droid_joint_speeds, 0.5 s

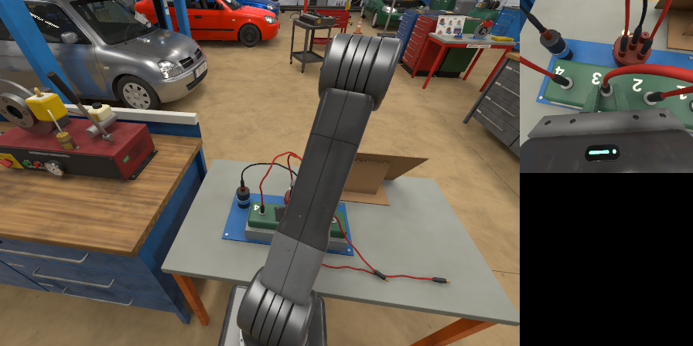R joints 20 42 123 130 28 -161, 446 -10 139, 61 16 -77, 25 -97 0, 25. Torso joints 541. Base. Camera -85 12 802, 74 11 -67, 14 -99 0

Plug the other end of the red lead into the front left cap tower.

[0.05, -0.36, 0.04, -0.87, -0.20, 0.76, 0.77, 0.000, 0.000, 0.000, 0.000]
